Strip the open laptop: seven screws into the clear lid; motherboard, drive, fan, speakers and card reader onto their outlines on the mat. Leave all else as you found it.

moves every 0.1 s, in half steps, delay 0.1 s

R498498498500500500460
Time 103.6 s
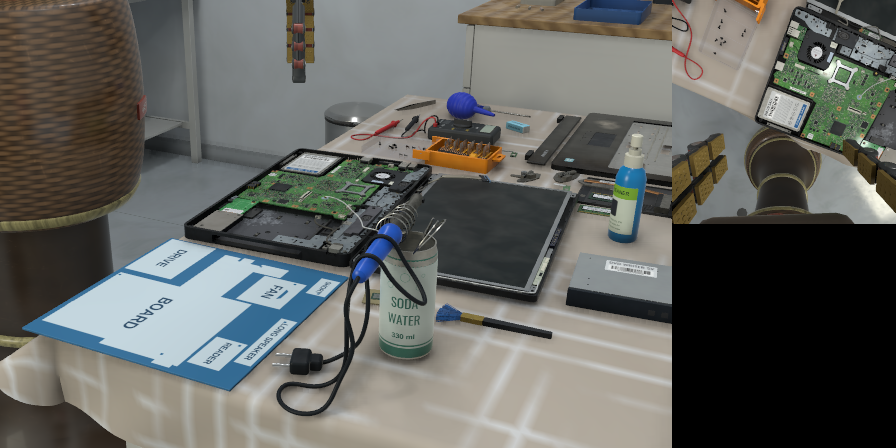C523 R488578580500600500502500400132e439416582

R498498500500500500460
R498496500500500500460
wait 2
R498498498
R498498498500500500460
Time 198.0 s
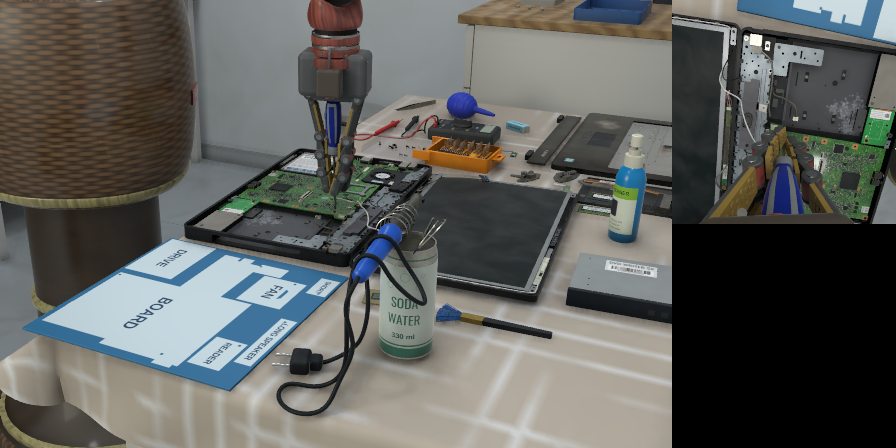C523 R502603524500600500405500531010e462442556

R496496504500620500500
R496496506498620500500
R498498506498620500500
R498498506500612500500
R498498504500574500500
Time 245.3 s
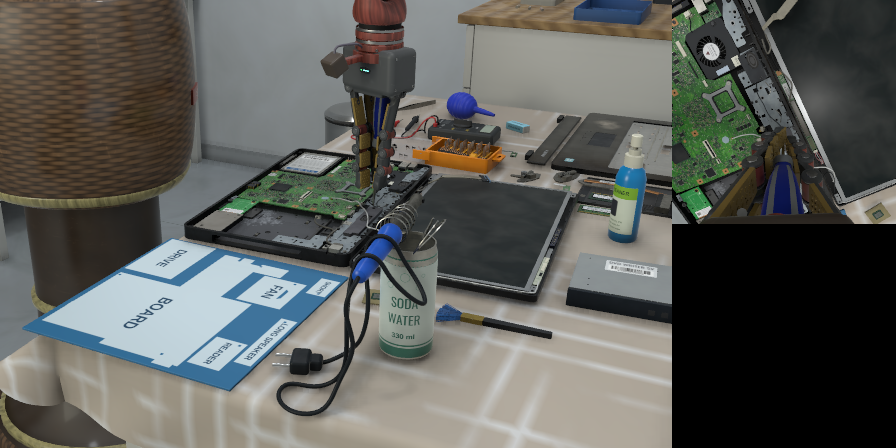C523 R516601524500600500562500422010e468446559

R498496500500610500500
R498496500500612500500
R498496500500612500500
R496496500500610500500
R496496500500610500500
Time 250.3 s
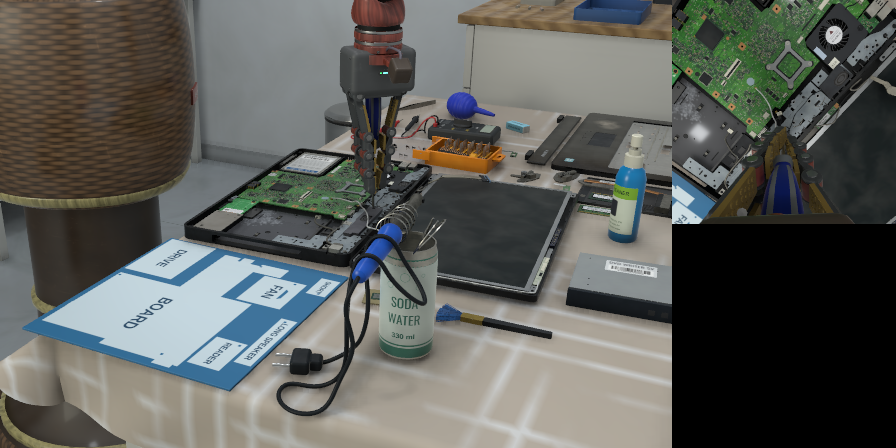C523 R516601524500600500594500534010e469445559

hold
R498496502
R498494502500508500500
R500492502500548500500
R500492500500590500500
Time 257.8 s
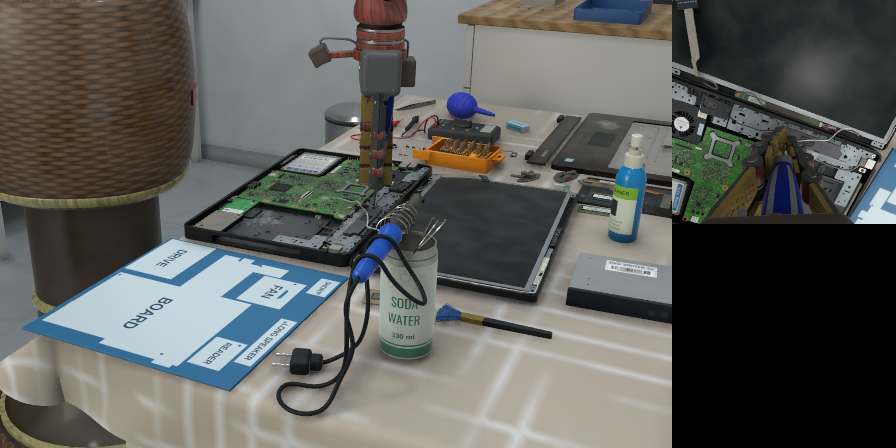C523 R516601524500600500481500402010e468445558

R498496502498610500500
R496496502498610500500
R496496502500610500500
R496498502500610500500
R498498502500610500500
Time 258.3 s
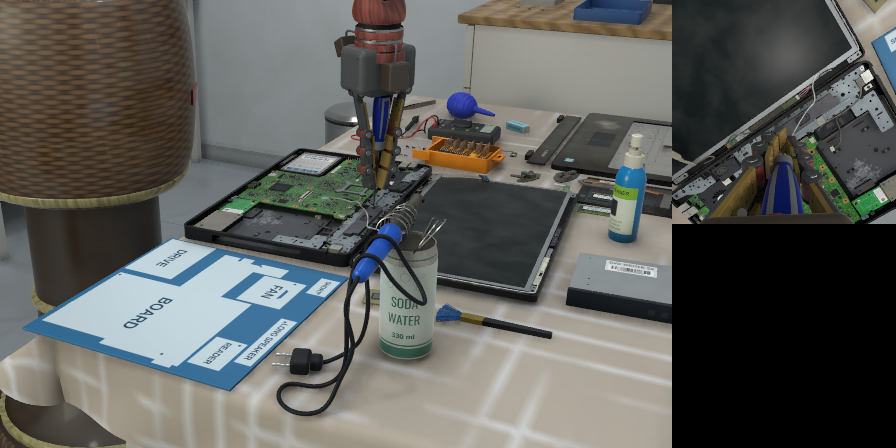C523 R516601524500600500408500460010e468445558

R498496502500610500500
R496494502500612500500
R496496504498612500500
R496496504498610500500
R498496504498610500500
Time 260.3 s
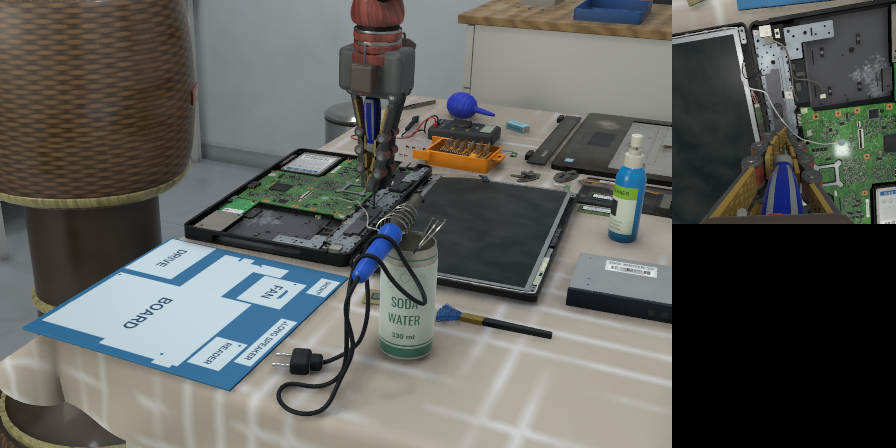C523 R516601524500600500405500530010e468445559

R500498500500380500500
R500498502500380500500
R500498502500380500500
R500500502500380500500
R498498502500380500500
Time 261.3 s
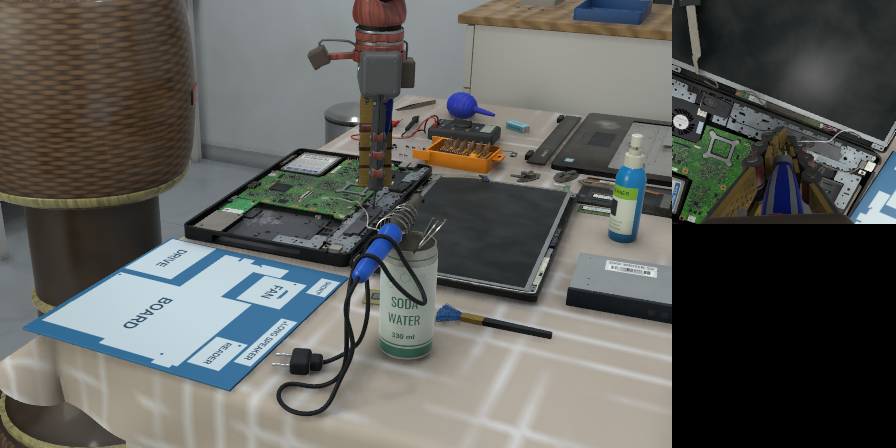C523 R516601524500600500513500401010e468446559

R498498504500380500500
R498498504500382500500
R498498504500382500500
R496498504500380500500
R496498504500380500500
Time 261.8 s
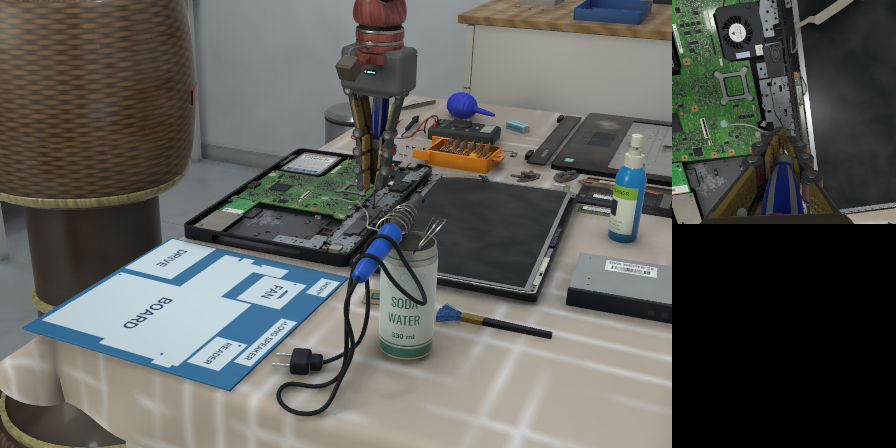C523 R516601524500600500596500471010e468446559

R496498504500388500500
R496498502500426500500
hold
R498498502500494500500
hold
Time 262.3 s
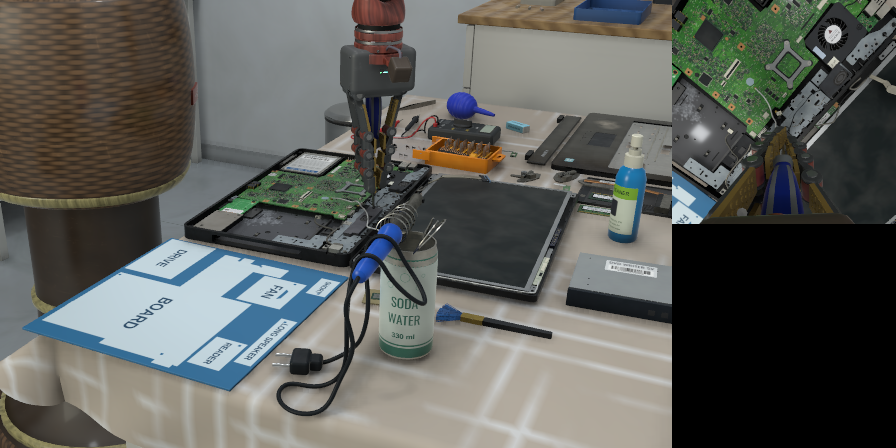C523 R516601524500600500594500534010e468445559

hold
R500496502
R500494502500510500500
R500494502500548500500
R500494500500590500500
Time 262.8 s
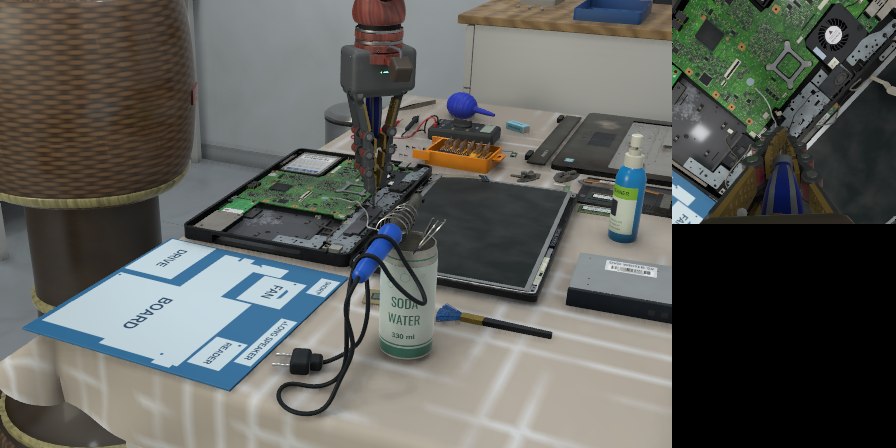C523 R516601525500600500595500533010e468445559

R500494500500614500500
R500494500500620500500
R498496500500620500500
R498496500500620500500
R498496500498620500500
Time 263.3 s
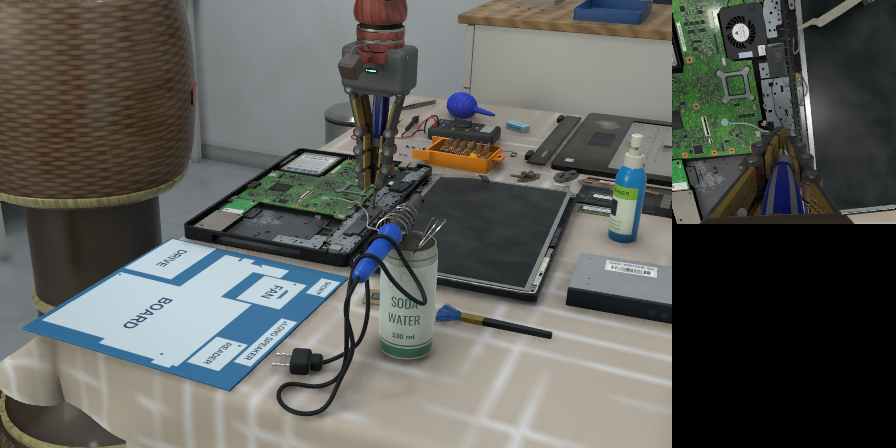C523 R516601524500600500583500445010e468445559

R498496500498620500500
R498496500500618500500
R498496500500618500500
R498496500500620500500
R496496500500620500500
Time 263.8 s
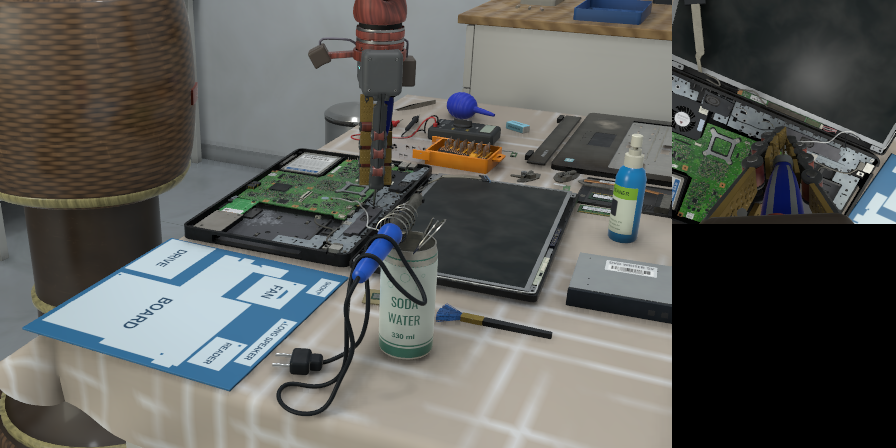C523 R516601524500600500495500400010e468445559

R496496500500620500500
R496496502500620500500
R496496502498620500500
R496496502498620500500
R496496502500620500500
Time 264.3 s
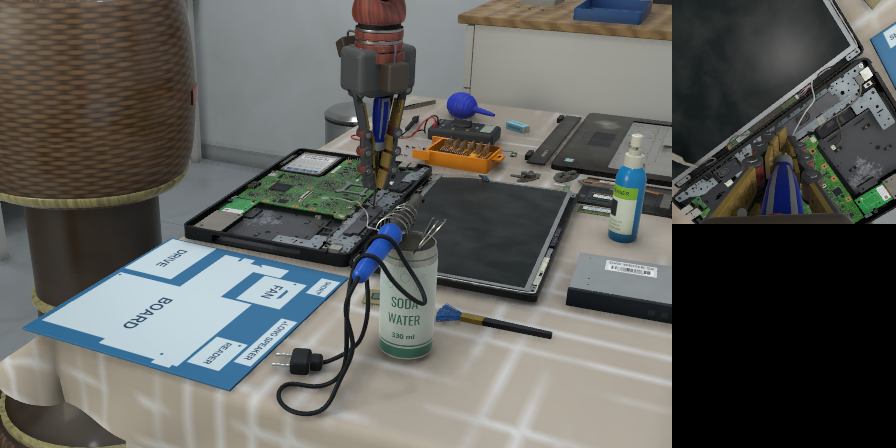C523 R516601524500600500411500455010e468445559

R496496504500620500500
R498496504500620500500
R498496504500620500500
R498496502500620500500
R498496502498620500500
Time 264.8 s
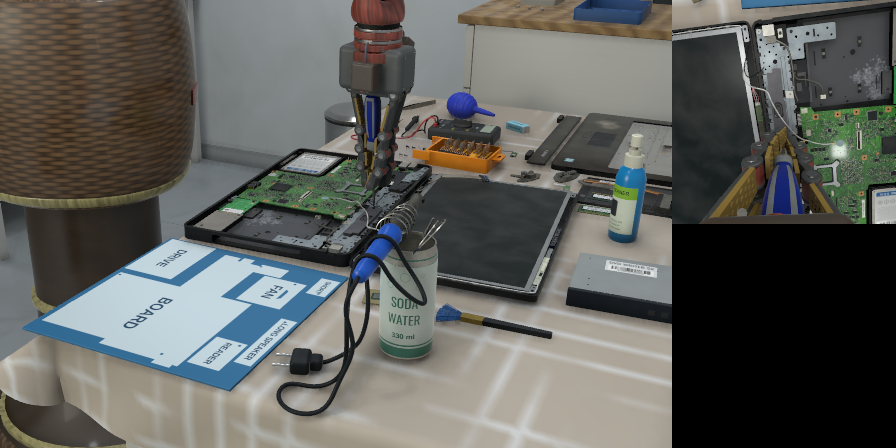C523 R516601524500600500416500555010e468445559

R498498504498620500500
R498498504498612500500
R498498504500572500500
R500498502500530500500
hold
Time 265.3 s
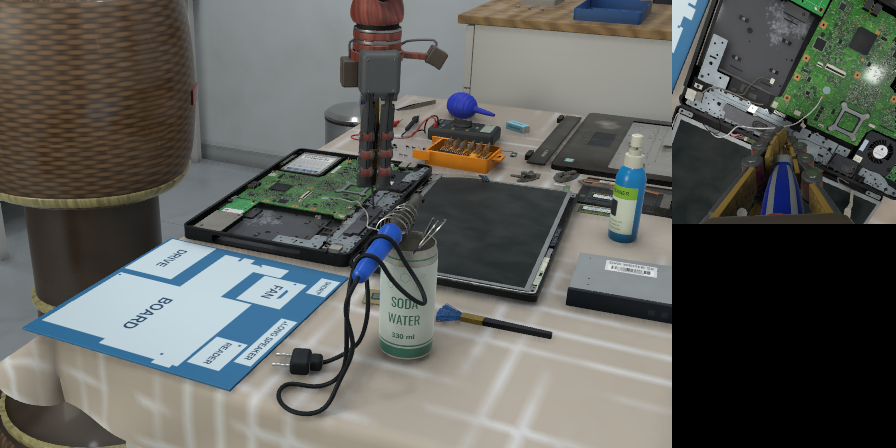C523 R515601524500600500494500600010e468445559

R498500502500494500500
R496500502500454500500
R496500500500410500500
R496500500500384500500
R498500500500380500500
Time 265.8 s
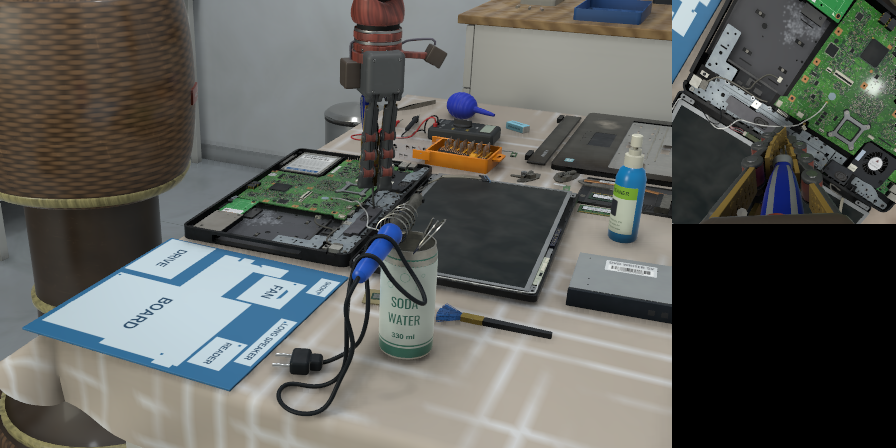C523 R515601524500600500468500595010e468445559

R498500500500378500500
R498500500500378500500
R498500500500378500500
R498500502502378500500
R500500502502378500500
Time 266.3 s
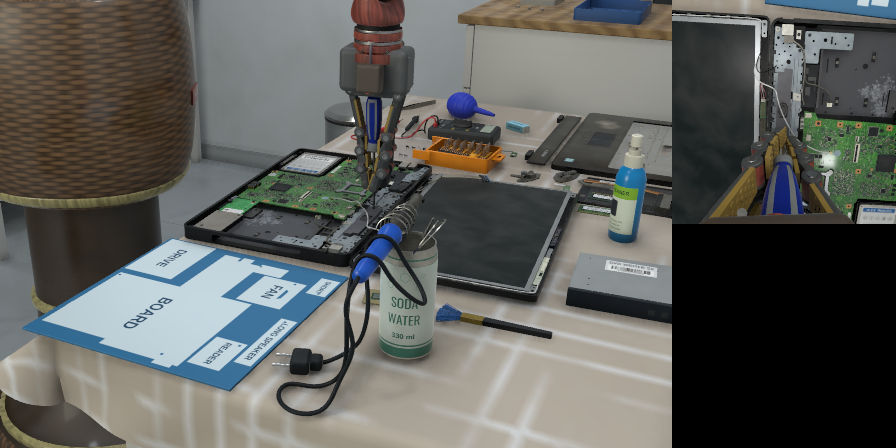C523 R516601524500600499400500509010e468446559

R500500502500378500500
R498500502500378500500
R498500502500378500500
R498500502500380500500
R498500504500380500500
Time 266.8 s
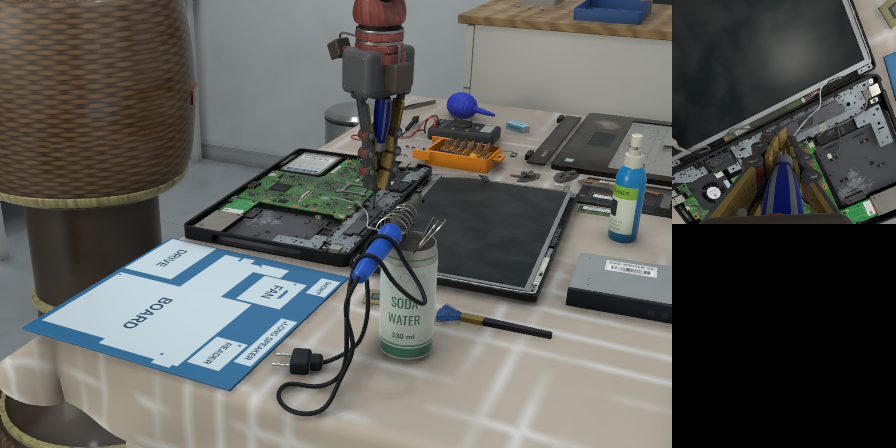C523 R516601524500600500442500418010e468446559

R498500504500378500500
R498500504500378500500
R498500504500378500500
R498500504500378500500
R498500504500378500500
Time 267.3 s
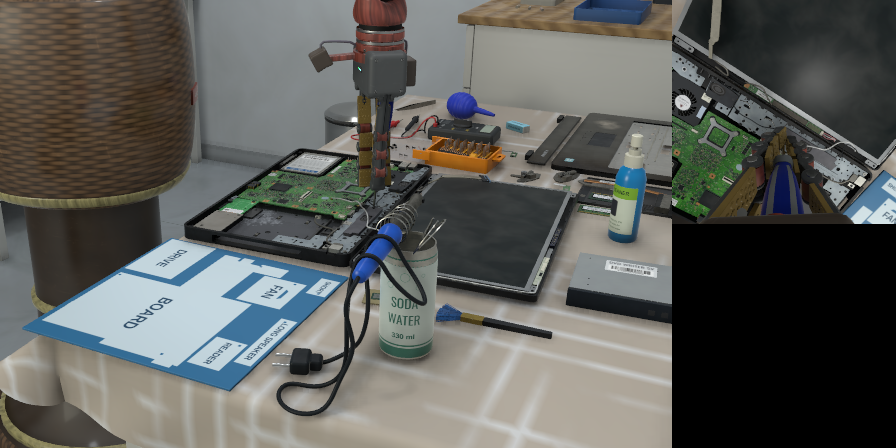C523 R516601524500600500542500409010e468446559

R496500504500378500500
R496500504500378500500
R496500504500378500500
R496500504500378500500
R496500504500386500500
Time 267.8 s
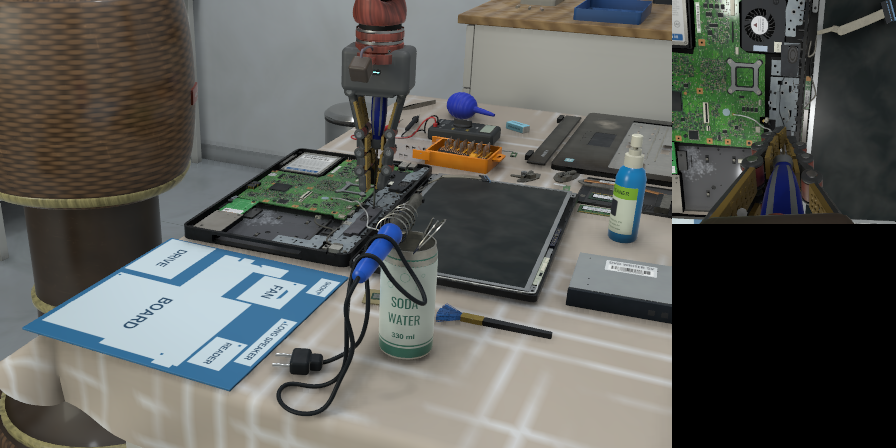C523 R516601524500600500600500491010e468446559

R496500502500426500500
R496500502500468500500
hold
hold
R498496502
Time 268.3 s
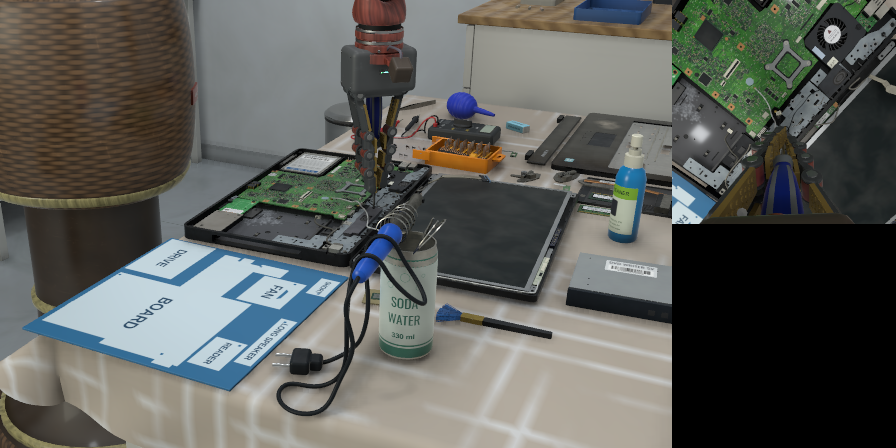C523 R516601524500600500594500534010e468446559

R498494502500506500500
R498492502500542500500
R498494502500582500500
R498494502500606500500
R500496500498610500500
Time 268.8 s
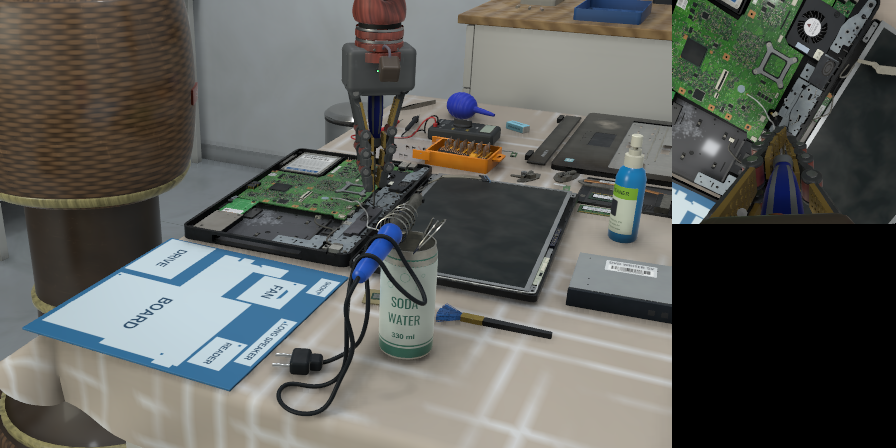C523 R516601524500600500600500497010e468445559

R500496500498610500500
R500496500500610500500
R498496500500610500500
R498496500500610500500
R498496500500610500500
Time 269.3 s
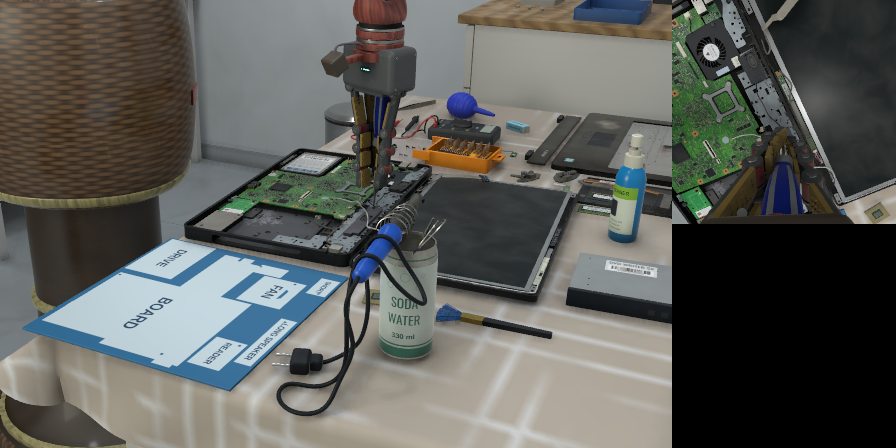C523 R516601524500600500555500416010e468445559

R498496500500610500500
R498496500500610500500
R496498502500612500500
R496496502500612500500
R496496502500610500500
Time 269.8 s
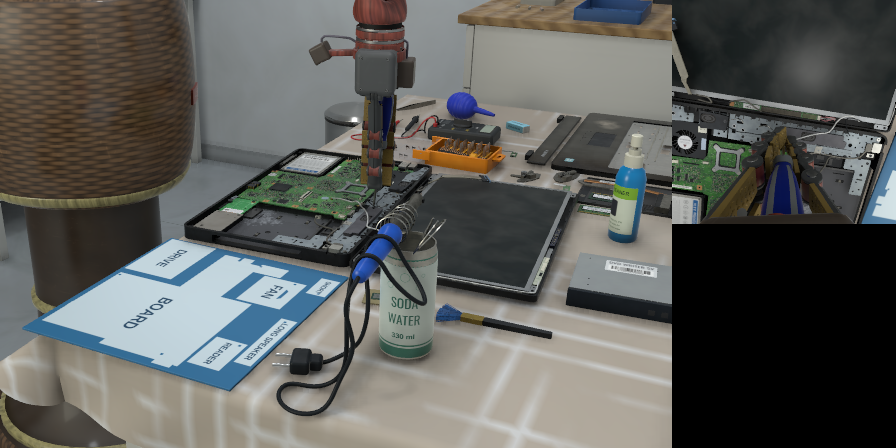C523 R516601524500600500471500404010e468445559

R498496500500610500500
R496496500500610500500
R496496502498610500500
R496496502498610500500
R498496504500610500500
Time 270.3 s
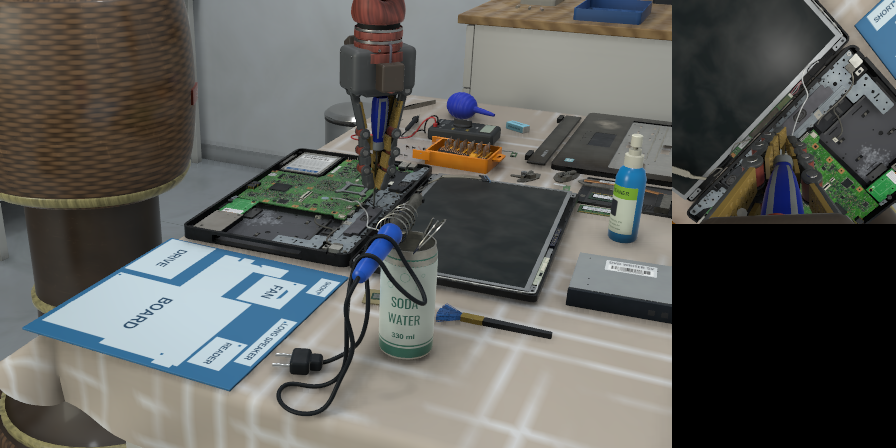C523 R516601524500600500405500469010e467445559

R498496502500612500500
R498496502500612500500
R496496502500610500500
R498496504500610500500
R498496504500610500500
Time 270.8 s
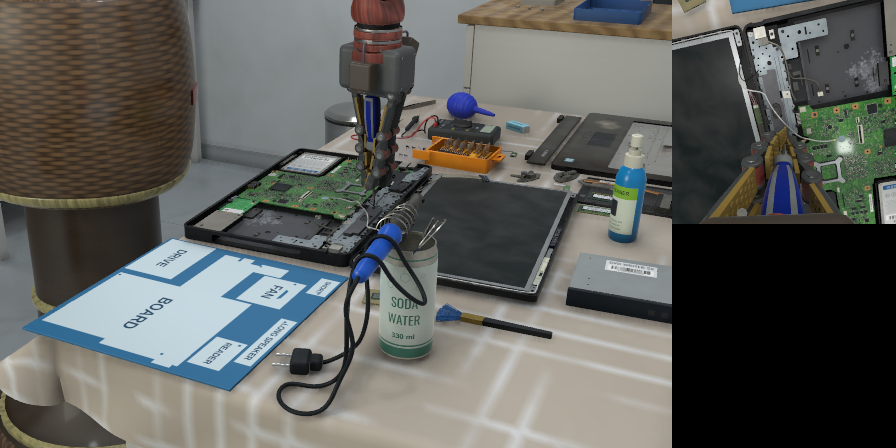C523 R515601524500600500427500568010e467445559

R498496504498610500500
R498498504498604500500
R498498504500568500500
R500498502500528500500
R498498500
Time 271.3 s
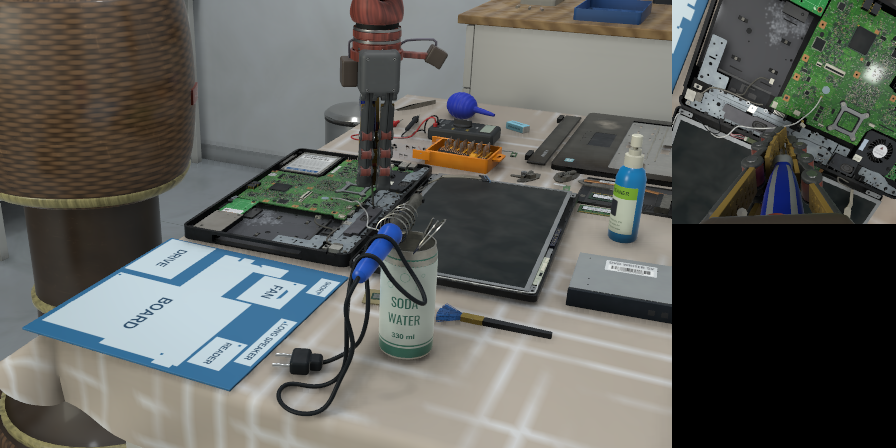C523 R515601524500600500495500600010e468445559

R498500502500492500500
R498498502500454500500
R498498502500412500500
R498498500500386500500
R498498500500380500500
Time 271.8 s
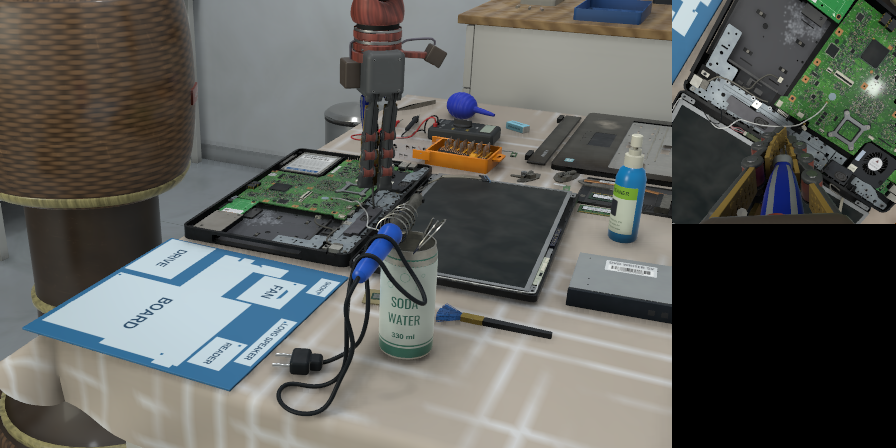C523 R515601524500600500467500595010e468445559

R498498500500380500500
R498498500500380500500
R498498500502380500500
R500498500502380500500
R500498502500380500500
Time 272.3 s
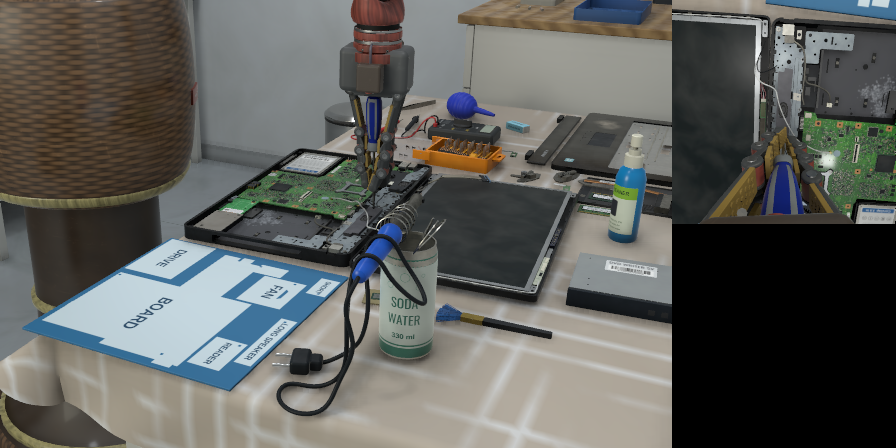C523 R516601524500600500402500519010e468445559

R500498502500388500500
R498498502500426500500
hold
hold
hold
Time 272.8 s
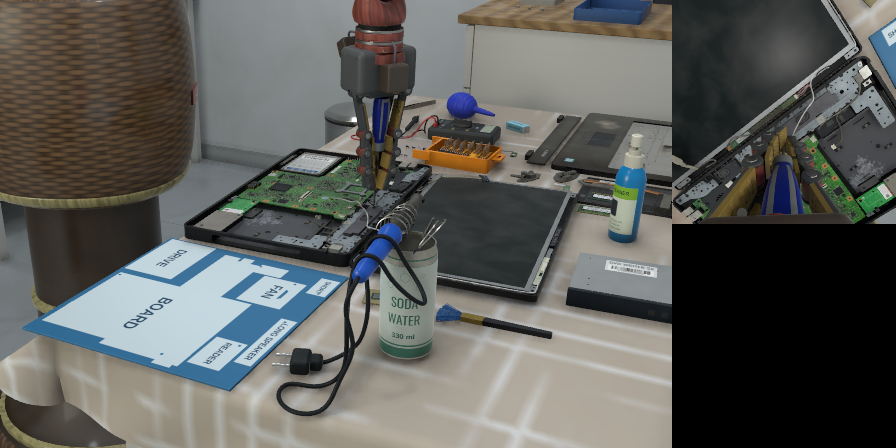C523 R516601524500600500415500447010e468446559

R498498502500454500500
R500498502500408500500
R500498504500382500500
R500498504500380500500
R500498504500380500500
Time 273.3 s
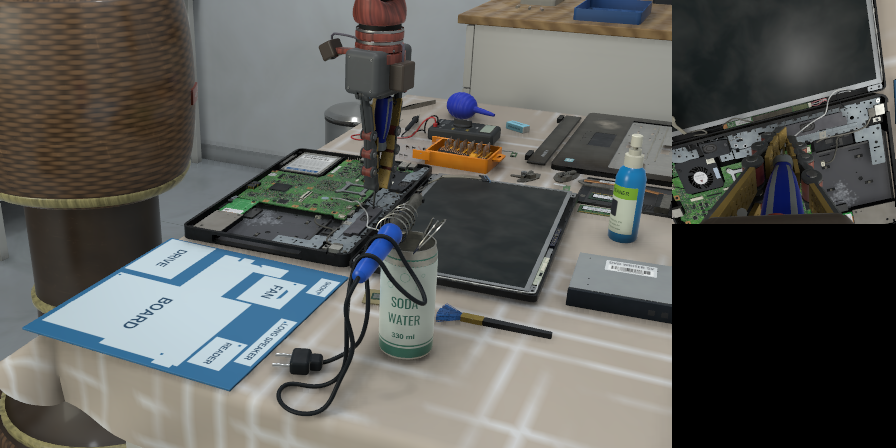C523 R516601524500600500461500408010e468446559

R498498504500380500500
R498498504502380500500
R498498504502388500500
R498498502500428500500
R498498502500470500500
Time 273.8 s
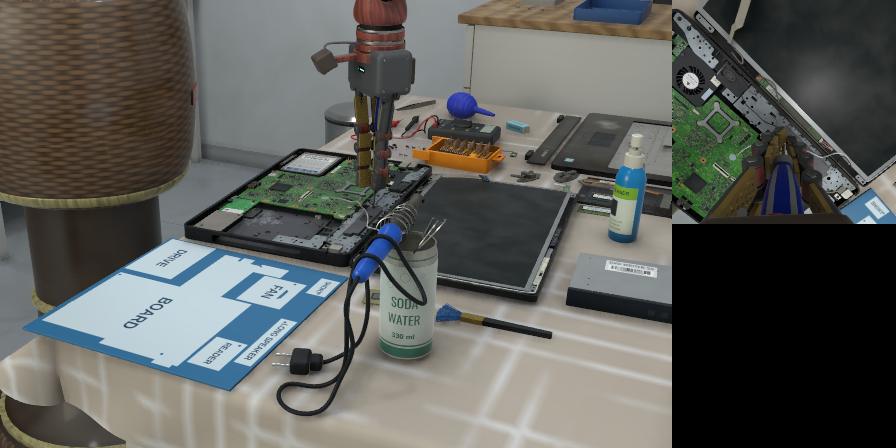C523 R516601524500600500557500418010e468446559

hold
hold
hold
hold
R498498502500494498500
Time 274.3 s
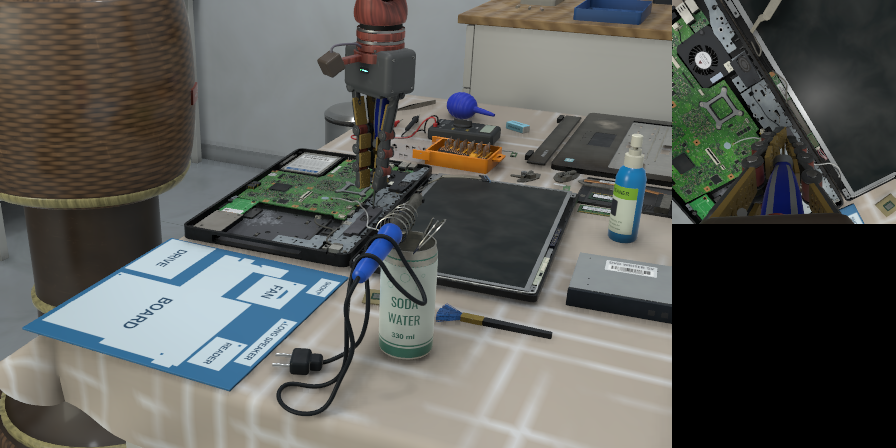C523 R516601524500600500562500421010e468446559

R498498504500454498500
R498498506500412500500
R498498506500386500500
R498498504500380500500
R496498502500380500500
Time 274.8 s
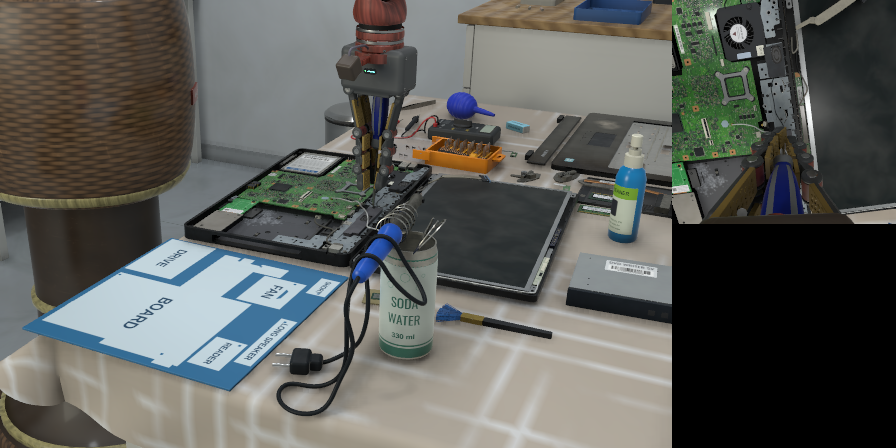C523 R516601525500600500596500471010e468446559

R496498502500388500500
R496498502500428500500
R498498502500470500500
hold
R498498502
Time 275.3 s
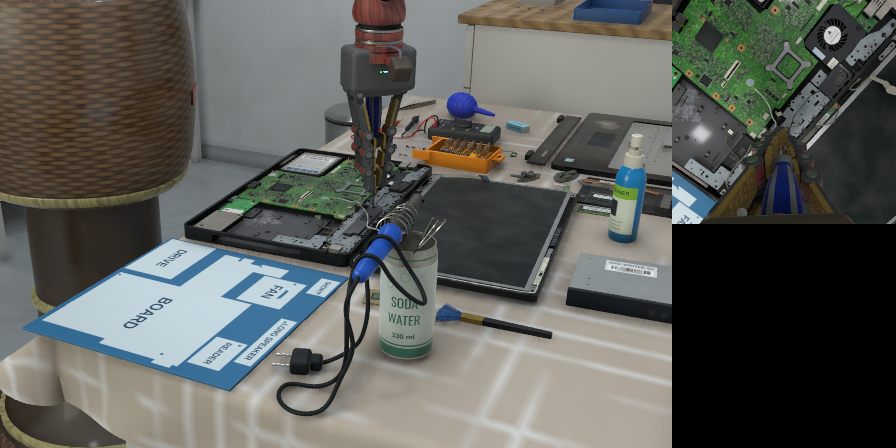C523 R516601525500600500594500534010e468445559

hold
hold
hold
R498496502
R500494500500508500500
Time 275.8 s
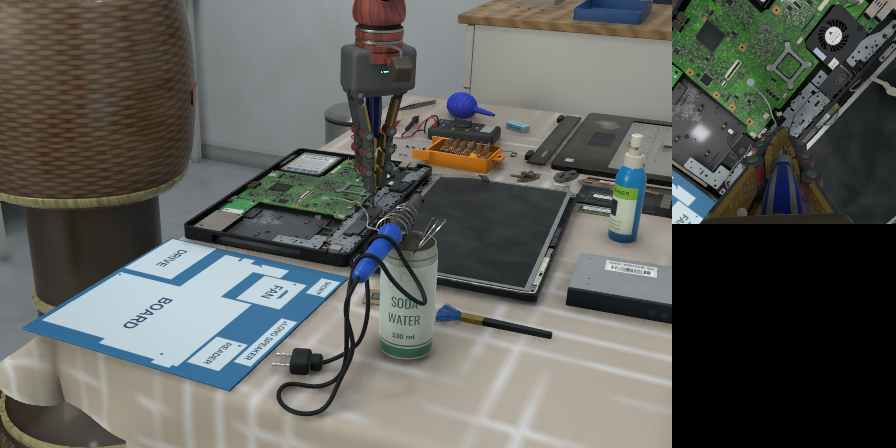C523 R516601525500600500594500534010e468445559

R500492500500548500500
R500492500500590500500
R500494500500614500500
R500496500498618500500
R500496500498620500500
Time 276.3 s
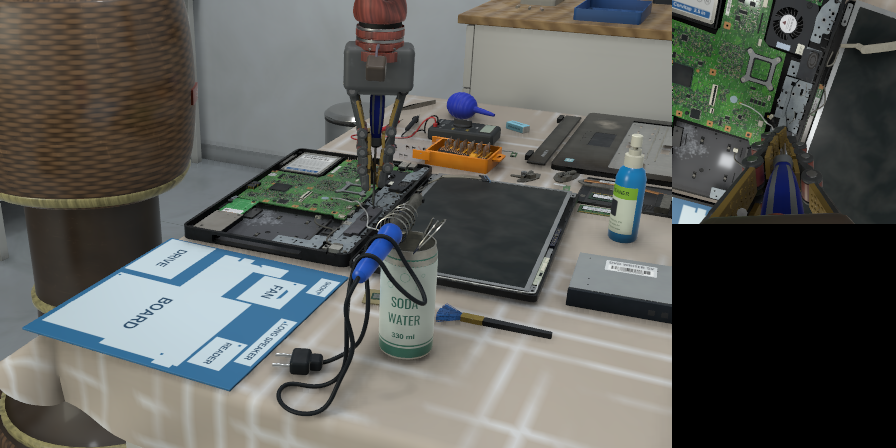C523 R516601524500600500599500484010e468445559

R498496500498620500500
R498496500500620500500
R498496500500620500500
R498496500500620500500
R498496500498620500500
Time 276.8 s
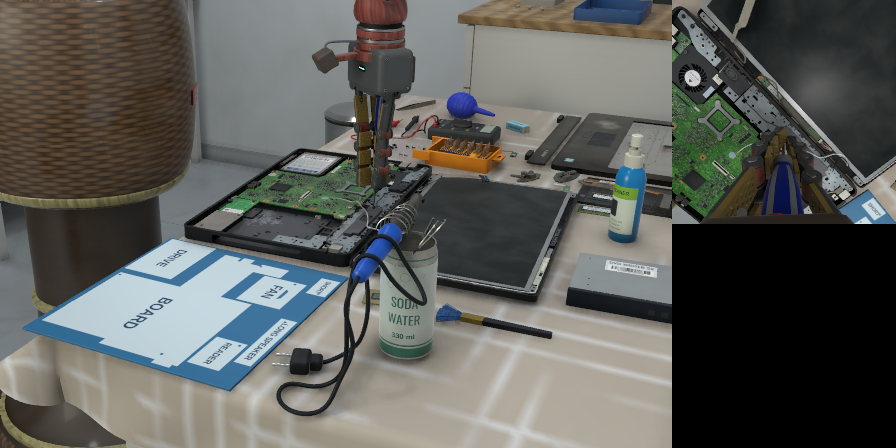C523 R516601524500600500535500406010e468445559

R498496500498620500500
R496496500500620500500
R496496500500620500500
R496496500500620500500
R496496502498620500500
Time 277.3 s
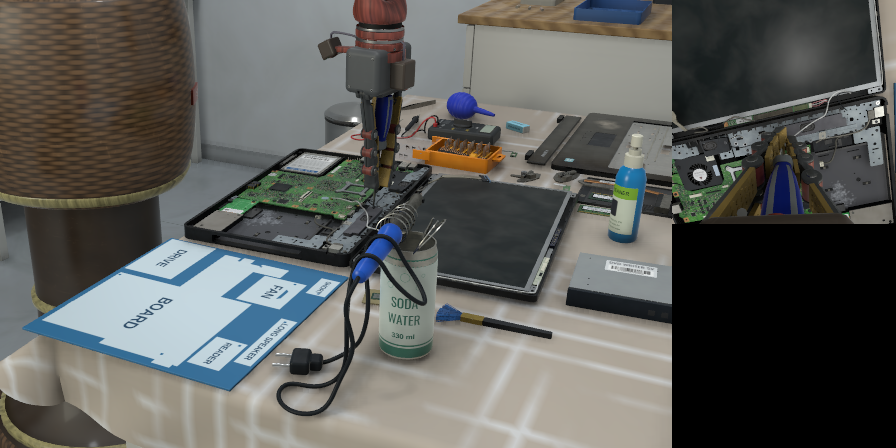C523 R516601524500600500429500430010e468445559

R496496502498620500500
R496496504500620500500
R498496502500618500500
R498496502500620500500
R498496504498620500500
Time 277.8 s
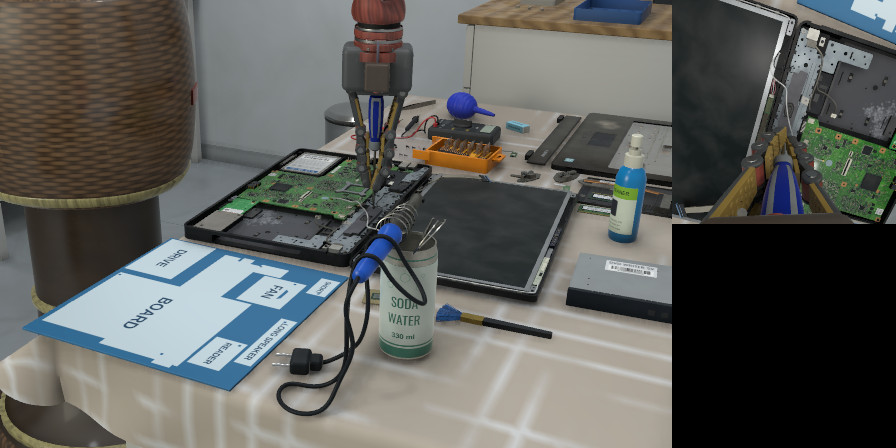C523 R516601524500600500403500526010e467445559

R496496504498620500500
R496496504498620500500
R498498504500620500500
R500498504500612500500
R500498502500572500500
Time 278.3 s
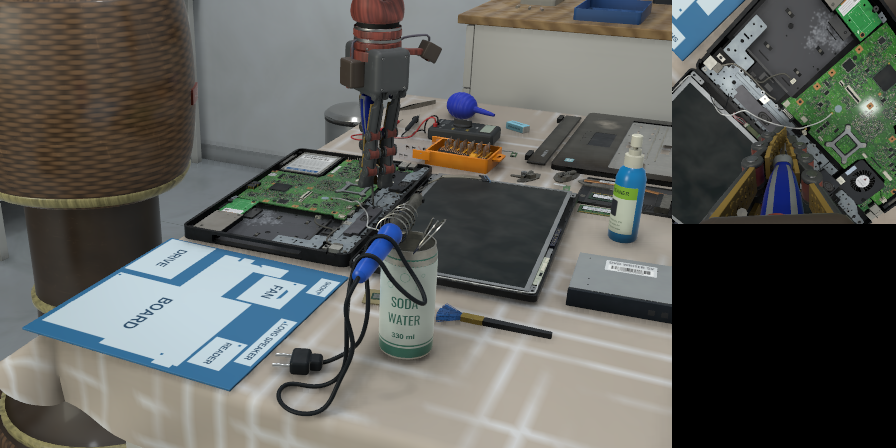C523 R515601524500600500465500594010e467445559

R498498502498530500500
R496500502
R496500504500494500500
R498498502500454500500
R498498500500410500500
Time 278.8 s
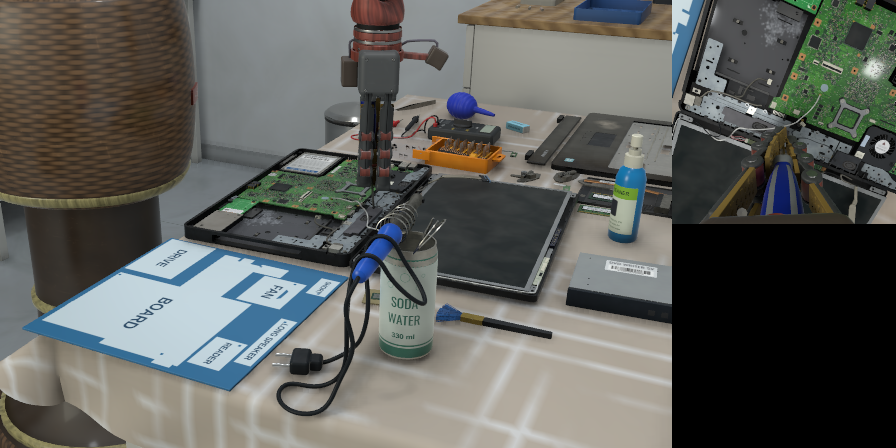C523 R515601524500600500493500600010e468445559

R498498500500384500500
R498498500502380500500
R498498500502380500500
R500498500500380500500
R500498500500380498500
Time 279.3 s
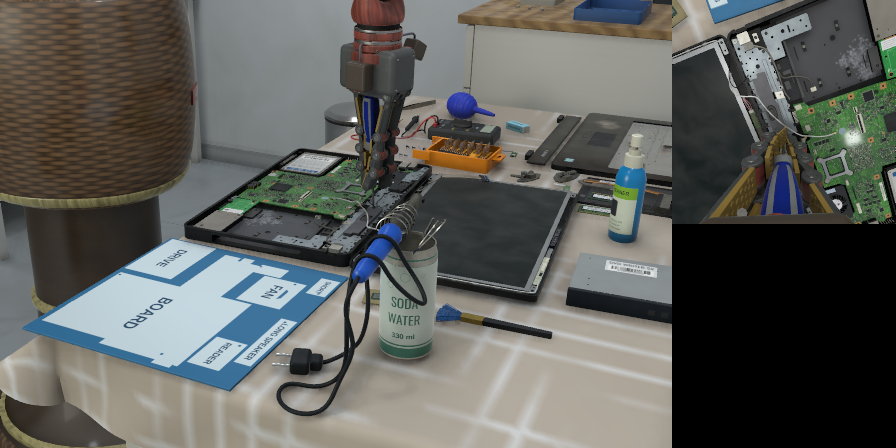C523 R515601524500600500412500548010e468446559

R500498502500380498500
R500498500502382500500
R500498502500388500500
R500498502500426500500
R498498502
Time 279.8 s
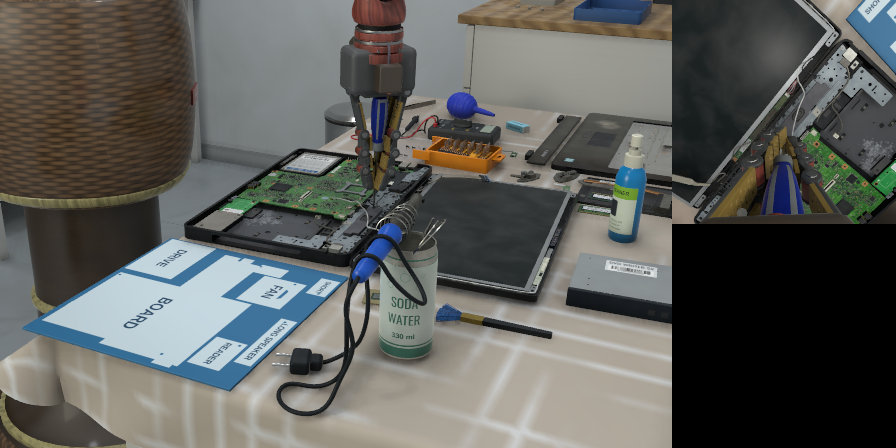C523 R516601524500600500412500452010e468446559

hold
R498498502500500500500
hold
R498498502500476500500
R500498502500432500500
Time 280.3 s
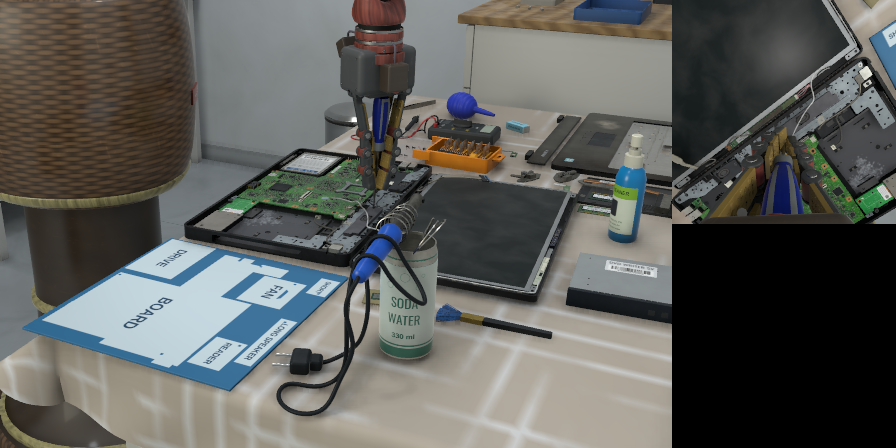C523 R516601524500600500416500446010e468446559

R500498502500396500500
R500498502500382500500
R500498502500380500500
R500498504500380500500
R500498504500380500500
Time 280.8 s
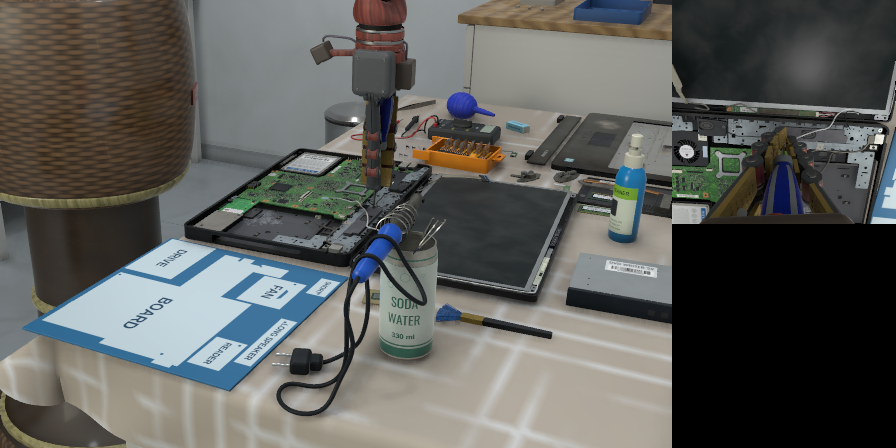C523 R516601524500600500481500402010e468446559

R498498504500380500500
R498498504502406500500
R498498502500450500500
R498498502
hold
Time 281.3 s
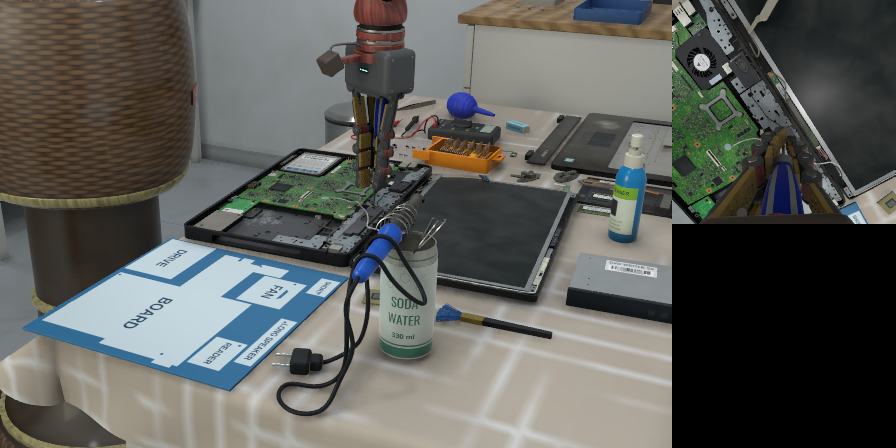C523 R516601524500600500561500421010e468446559

hold
hold
hold
R498498502502454500500
R498498504502406500500
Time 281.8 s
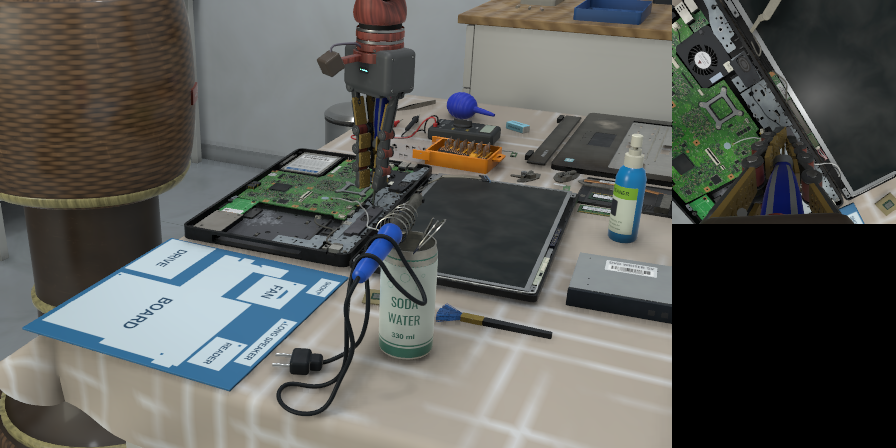C523 R516601524500600499561500421010e468446559

R498498504500382498500
R498498504500380498500
R498498504500380500500
R498498504500388500500
R498498502500428500500
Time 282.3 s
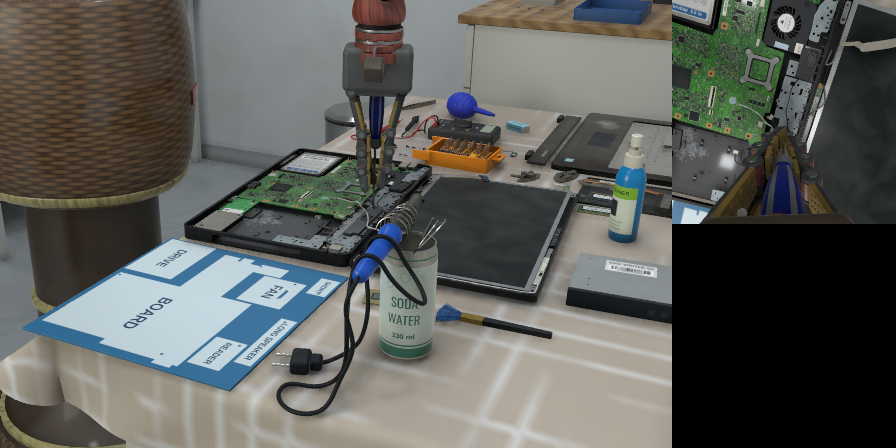C523 R516601525499600500599501512010e468446559

R498498502500470498500
hold
hold
hold
hold
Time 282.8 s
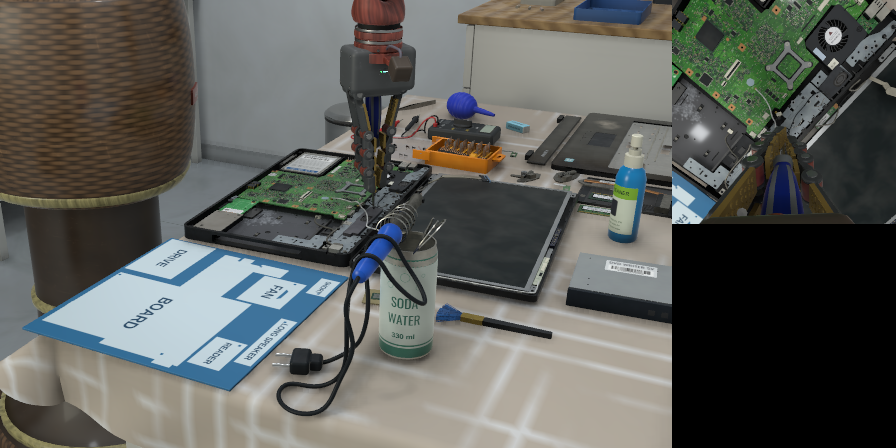C523 R516601525500600500594500534010e468445559

hold
R498496500
R498492500500508500500
R500492500500546500500
R500494500500590500500
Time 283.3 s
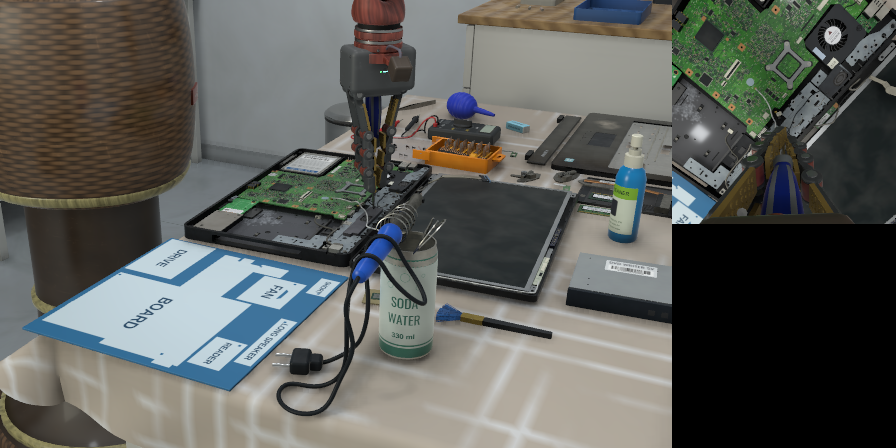C523 R516601525500600500595500530010e468445559

R500496500500616500500
R500496500500620500500
R500496500500620500500
R498496500500620500500
R498496500498620502500
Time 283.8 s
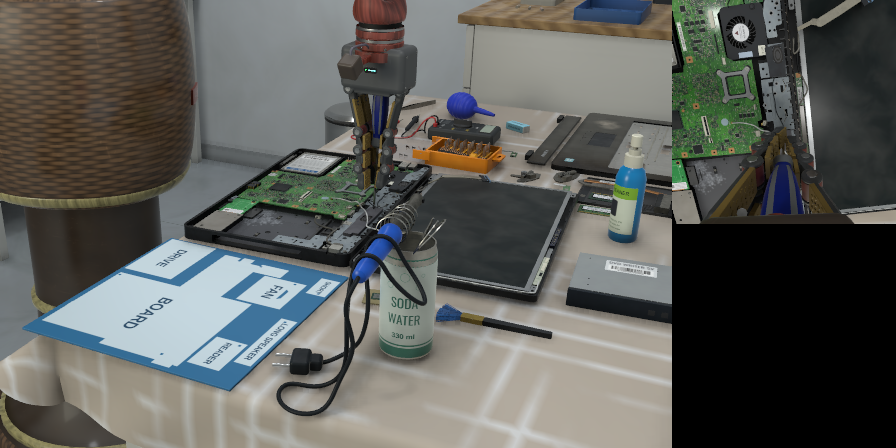C523 R516601524500600500583500445010e468445559

R498496500500618502500
R498496500500618500500
R498496500500620500500
R498496500498620500500
R498496500498620500500
